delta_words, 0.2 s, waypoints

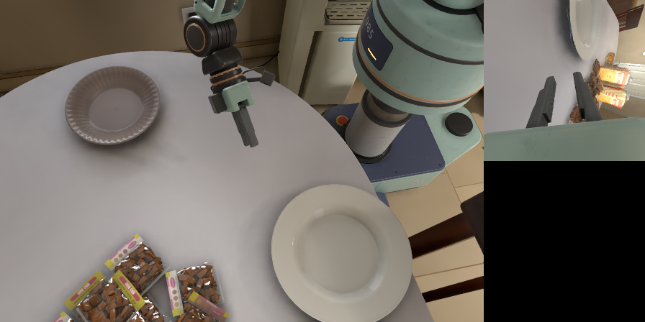R 38 703 361, 36 57 -74, 28 -82 -50, 26. Camera 785, 2 90 43, 100 -2 0

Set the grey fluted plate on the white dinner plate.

R left 49 up 2 away 52 tipnear 3 cw 12
